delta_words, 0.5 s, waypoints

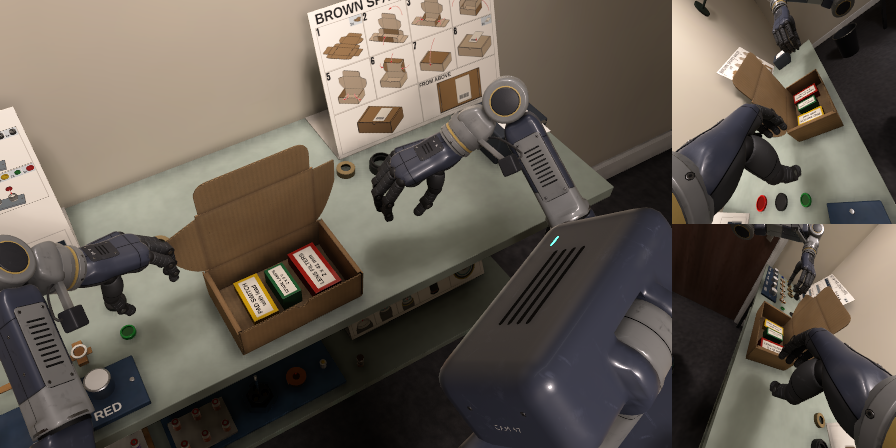R 94 806 719, -20 98 -5, -94 -20 -27, 38, tips 15 20 124, 21 74 126, 4 74 126, -13 74 122, -27 76 110. L -292 806 566, 15 98 14, -72 21 -66, 62, tips 15 -8 124, 21 -85 125, 4 -85 125, -12 -86 122, -28 -88 109. Base. Camera 1758, -2 76 65, 100 2 0

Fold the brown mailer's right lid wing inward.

R right 1 down 1 tipaway 0t500500500i500500500m500499500l500500500 L right 0 tipaway 0 close 1t500500500i500501500m500500500r500500500l500501500 B509495500
